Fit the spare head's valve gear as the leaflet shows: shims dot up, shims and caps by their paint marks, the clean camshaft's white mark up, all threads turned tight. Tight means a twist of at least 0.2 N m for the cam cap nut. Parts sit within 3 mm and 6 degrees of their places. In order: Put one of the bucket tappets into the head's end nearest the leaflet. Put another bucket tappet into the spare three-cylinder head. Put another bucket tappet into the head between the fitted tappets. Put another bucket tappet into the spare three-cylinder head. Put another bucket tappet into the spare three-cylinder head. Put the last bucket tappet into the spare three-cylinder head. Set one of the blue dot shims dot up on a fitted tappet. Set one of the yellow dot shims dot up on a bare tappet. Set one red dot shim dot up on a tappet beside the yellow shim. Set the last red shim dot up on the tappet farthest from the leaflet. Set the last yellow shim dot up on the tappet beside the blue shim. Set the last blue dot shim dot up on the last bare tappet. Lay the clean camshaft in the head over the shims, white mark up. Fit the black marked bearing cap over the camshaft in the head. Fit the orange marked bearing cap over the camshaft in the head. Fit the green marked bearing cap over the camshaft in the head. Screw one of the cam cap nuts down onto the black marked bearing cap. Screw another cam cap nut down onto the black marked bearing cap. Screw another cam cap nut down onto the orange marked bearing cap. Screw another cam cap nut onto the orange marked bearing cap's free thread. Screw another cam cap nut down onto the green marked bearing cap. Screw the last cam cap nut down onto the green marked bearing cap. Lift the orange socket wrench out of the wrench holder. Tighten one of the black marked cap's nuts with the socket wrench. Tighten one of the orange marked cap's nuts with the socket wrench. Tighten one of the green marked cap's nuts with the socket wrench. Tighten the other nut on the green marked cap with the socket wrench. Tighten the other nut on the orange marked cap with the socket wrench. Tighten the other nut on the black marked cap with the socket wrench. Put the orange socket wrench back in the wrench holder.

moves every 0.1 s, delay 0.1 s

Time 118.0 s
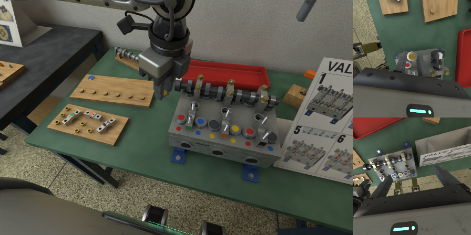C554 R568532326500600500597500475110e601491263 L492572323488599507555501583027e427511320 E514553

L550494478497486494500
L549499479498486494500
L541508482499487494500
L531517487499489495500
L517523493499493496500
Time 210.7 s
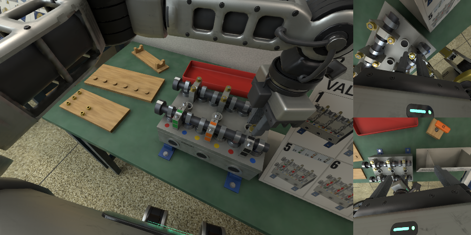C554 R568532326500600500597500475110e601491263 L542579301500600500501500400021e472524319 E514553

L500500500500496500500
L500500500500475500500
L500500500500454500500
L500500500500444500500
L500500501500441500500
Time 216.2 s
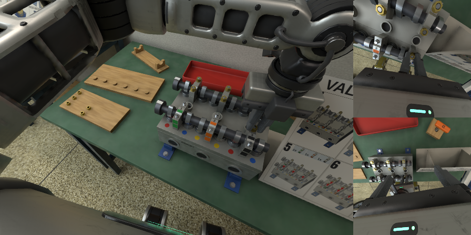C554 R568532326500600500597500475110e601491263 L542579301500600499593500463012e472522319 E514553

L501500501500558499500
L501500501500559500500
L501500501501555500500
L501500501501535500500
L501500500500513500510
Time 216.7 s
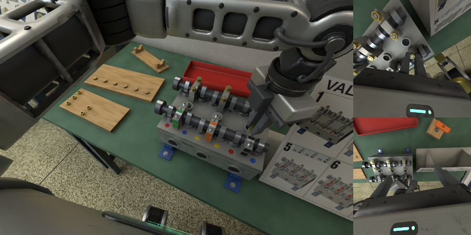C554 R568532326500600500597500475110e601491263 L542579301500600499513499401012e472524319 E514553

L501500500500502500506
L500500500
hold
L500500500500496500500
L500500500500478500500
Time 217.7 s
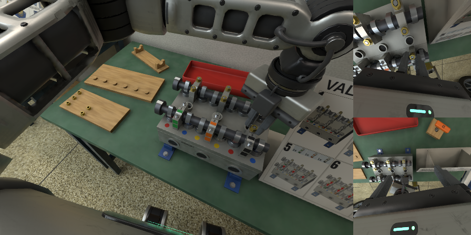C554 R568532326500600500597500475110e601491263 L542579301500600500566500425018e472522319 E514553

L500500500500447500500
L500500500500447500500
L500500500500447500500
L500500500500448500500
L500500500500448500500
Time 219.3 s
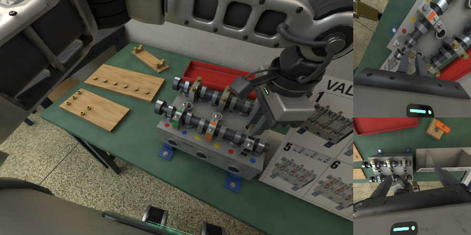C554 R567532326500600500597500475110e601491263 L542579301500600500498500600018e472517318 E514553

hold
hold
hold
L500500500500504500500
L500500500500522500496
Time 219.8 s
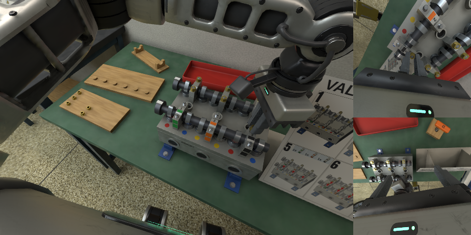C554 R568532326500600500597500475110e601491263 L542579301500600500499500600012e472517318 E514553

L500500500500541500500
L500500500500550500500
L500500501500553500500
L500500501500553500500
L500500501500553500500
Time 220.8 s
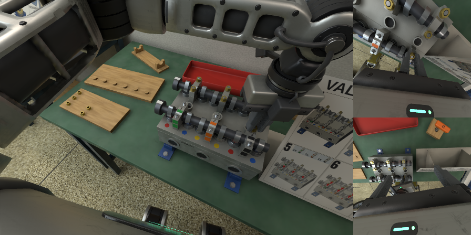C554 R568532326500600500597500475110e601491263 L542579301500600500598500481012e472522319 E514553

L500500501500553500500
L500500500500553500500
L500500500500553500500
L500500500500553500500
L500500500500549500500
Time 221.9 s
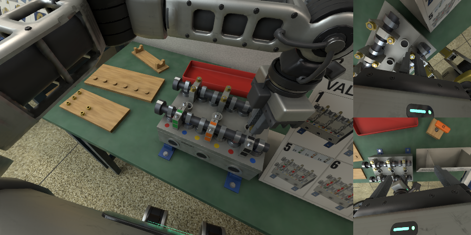C554 R568532326500600500597500475110e601491263 L542579301500600500501500400012e472524319 E514553

L500500500500500500507
hold
hold
L500498500500499500500
L498488500500496500500
L493478500500491500500
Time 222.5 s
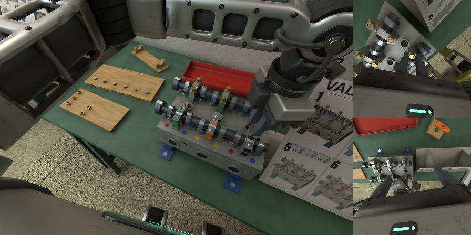C554 R568532326500600500597500475110e601491263 L542579301499600500502500400019e472524319 E514553

L480479500500480499500
L466485499500470500500e467488509
L455494499500462500500e459489509
L449502498500457500500
L447508498499455500500
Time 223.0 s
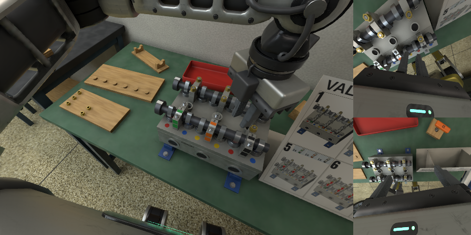C554 R567532326500600500597500475110e601491263 L529570301500600500543500410019e459518322 E514553

L447511499499455500500
L446513499499455501500
L447514500499455501505
L448515502500455500500
L448515505500455500500e443506484
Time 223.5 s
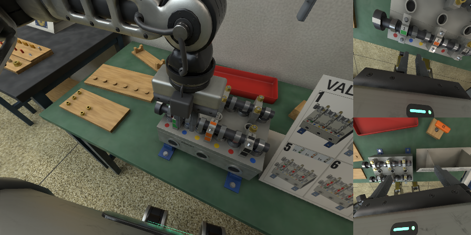C554 R568532326500600500597500475110e601491263 L500576301501600500596499472021e431520323 E514553

L449515508499455501500e444506479
L449515510499455501500e445509473
L450516513500455500500e447512467
L450515515500455500500e448511461
L451515518500455501500e455509460
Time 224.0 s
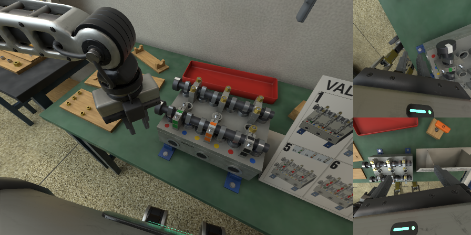C554 R567533326500600500597500475110e601491263 L472585305501600500585499553024e400525310 E514553

L453515521500455501500
L454515525500455501500
L454515526500456500500
L456514528500456500500
L457514530500456501500
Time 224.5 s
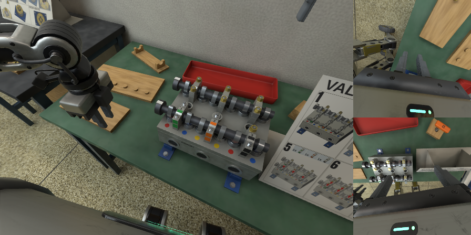C554 R568532326500600500597500475110e601491263 L447593317501600500517500599024e381529289 E514553

L457514530500456501500
L457514530501456500500
L458514530501456500500
L460514529500458501500
L468511523500468501500
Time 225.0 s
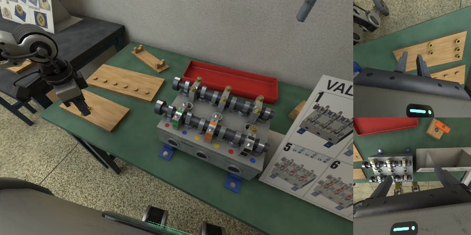C554 R568532326500600500597500475110e601491263 L424601333501600500438500578024e376531280 E514553

L477507516501479500500
L488503509501490500500
hold
hold
hold
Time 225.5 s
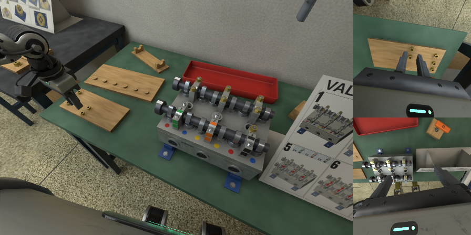C554 R568532326500600500597500475110e601491263 L413604341500600500415500552024e377531281 E514553

L500510499
L500520499
L500520499
L501515499
L501513500
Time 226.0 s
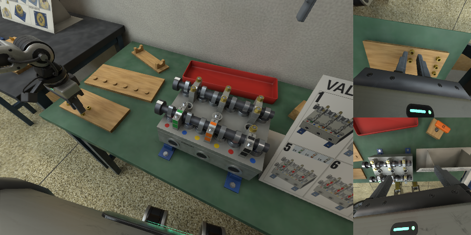C554 R568532326500600500597500475110e601491263 L413610340500600500415500552024e377532282 E514553

L500511500
L499506500
L500502500
hold
L500500500500500500475
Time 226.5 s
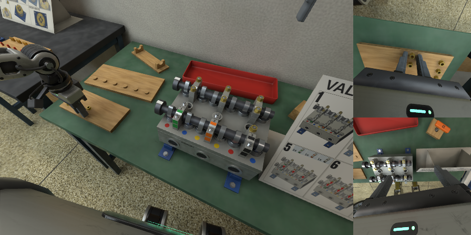C554 R567532326500600500597500475110e601491263 L413615340500600500415500552024e378533283 E514553

Le500496503
hold
hold
hold
hold
L502486500500499500500
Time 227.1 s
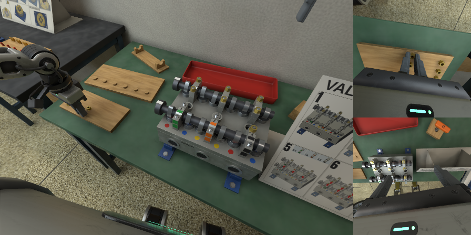C554 R567533326500600500597500475110e601491263 L413615340500600500415500552012e378532284 E514553

L505471498500497500500
L513460495500493500500
L522458491500491500500
L532461487500490500500
L540467484499490500500
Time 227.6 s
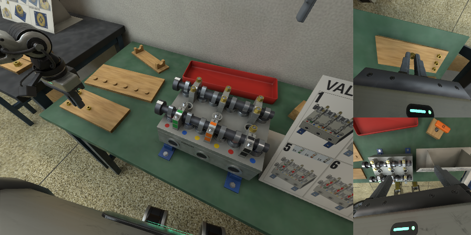C554 R568533326500600500597500475110e601491263 L419600338500600501411500545012e377530281 E514553

L545473483499490500500
L548479482499490500500
L550483481500490500500
L551485480500489500500e519492529
L551486480500489499500e525490532
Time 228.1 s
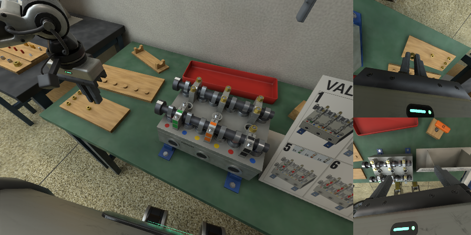C554 R568533326500600500597500475110e601491263 L443586329499600500404499527012e382528290 E514553

L551487480499489499500e528490533
L551487480499489499500e534490534
L551487481500489500500e539489534
L550487480500490500500e542486531
L550487480500490499500
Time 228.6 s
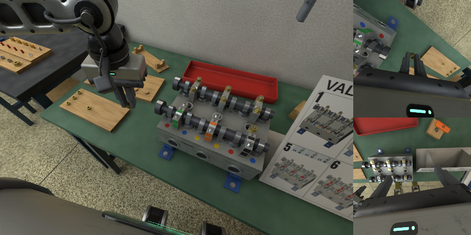C554 R568532326500600500597500475110e601491263 L470578318499600500400499508012e399522309 E514553

L551487481500489499500
L551487481500489499500
L551487480499489500500
L551486480500489500500
L551487480500490499500
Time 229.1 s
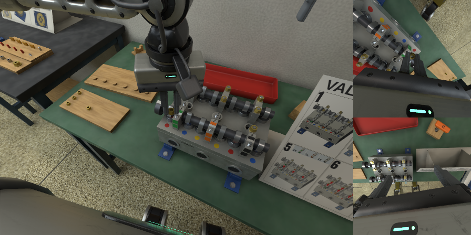C554 R568532326500600500597500475110e601491263 L497571307499600500401499488012e427515321 E514553

L551489480500490499500
L551492480500490499500
L551495480500490500500
L547503481500490500500
L540512484500491499500
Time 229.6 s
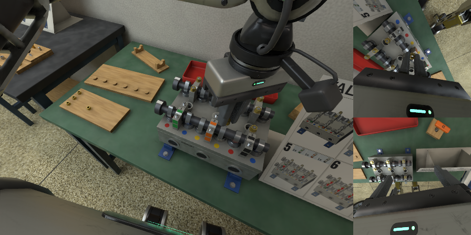C554 R567532326500600500597500475110e600491263 L525566296499600500405499469012e458510321 E514553

L526519491500494499500
L512522496500497499500
L503514499
L500505500500499500500
hold
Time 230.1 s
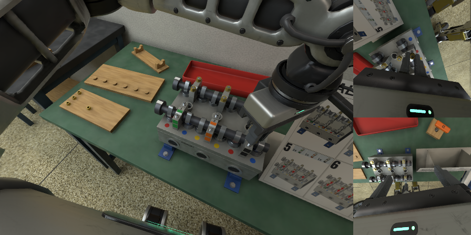C554 R567532326500600500597500475110e601491263 L537574291500600500408500460012e470513318 E514553

L500500500500500500500
L500500500
L499502500
L499504501
L500505501
L500505501
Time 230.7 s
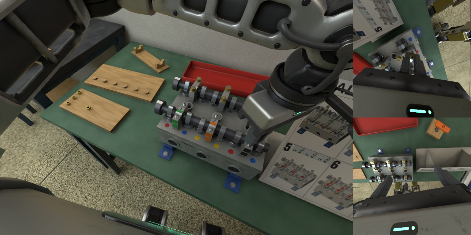C554 R568532326500600500597500475110e601491263 L537575291500600500408500460012e470513318 E514553

L500505500
L500504500
L500504500
L500504500
L500504500
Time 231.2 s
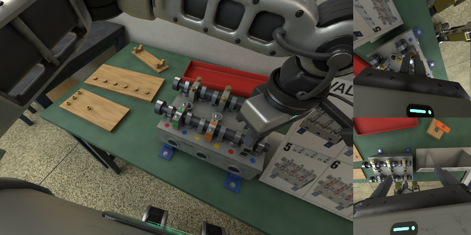C554 R568532326500600500597500475110e601491263 L537577292500600500408500460012e471515318 E514553

hold
hold
L500500500500525500500
L500500500500550500500
L500500500500559500500
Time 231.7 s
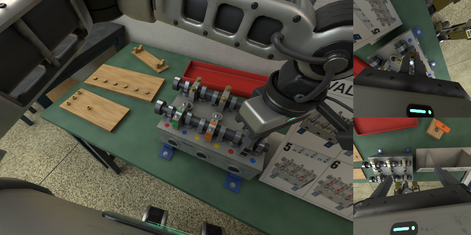C554 R568532326500600500597500475110e601491263 L537578291500600500404500473012e471515318 E514553

L500500500500559500500
L500500500500560500500
L500500500500560500500
L500500500500560500500
L499500500500560500500
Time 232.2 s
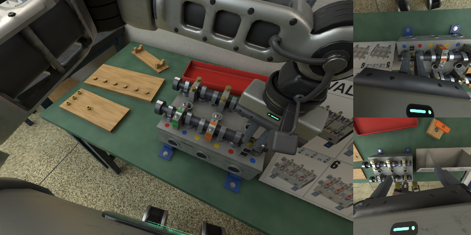C554 R568532326500600500597500475110e601491263 L537578291500600500433500574012e471519319 E514553

L499500500500560500500
L499500500500560500500
L499500500500560500500
L499500500500560500500
L499500500500560500500
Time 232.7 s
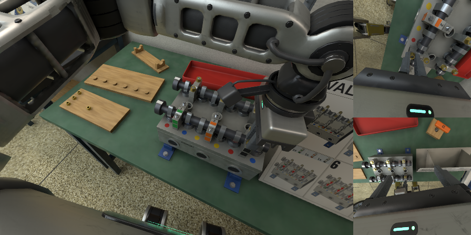C554 R567532326500600500597500475110e600491263 L537578291500600500536500593012e470522319 E514553

L499500501501560500500
L500500501501560500500
L500500501500560501500
L500500501500560501500
L500500501501559500500
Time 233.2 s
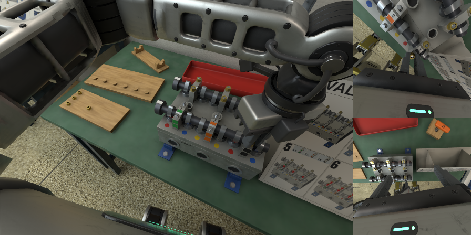C554 R568532326500600500597500475110e601491263 L537578291500600500600500508012e471524320 E514553

L500500501501559500500
L500500501500560500500
L500500501500560500500
L500500501500560500500
L500500500500560500500
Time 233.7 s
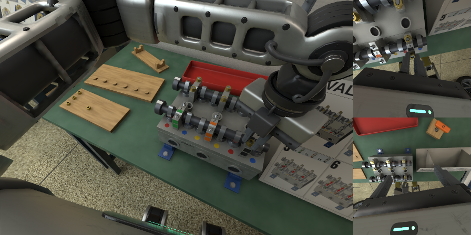C554 R568532326500600500597500475110e601491263 L537578291500600500552500415012e471526320 E514553

L500500500501556500500
L500500500500536500500
L500500500500513500510
L500500500500502500507
L500500500500496500500
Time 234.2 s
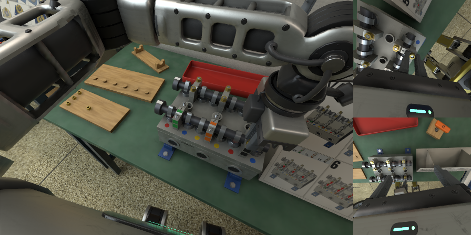C554 R568532326500600500597500475110e601491263 L537578291500600500478500402022e471526320 E514553

L500500500500475500500
L500500500500454500500
L500500500500444500500
L500500500500442500500
L500500500500441500500
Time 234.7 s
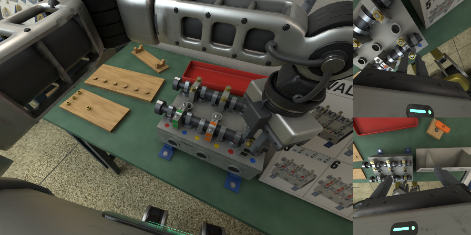C554 R568532326500600500597500475110e601491263 L537578291500600500534500406019e471526320 E514553

L500500500500441500500
L500500500500441500500
L500500500500441500500
L500500500500441500500
L500500500500441500500
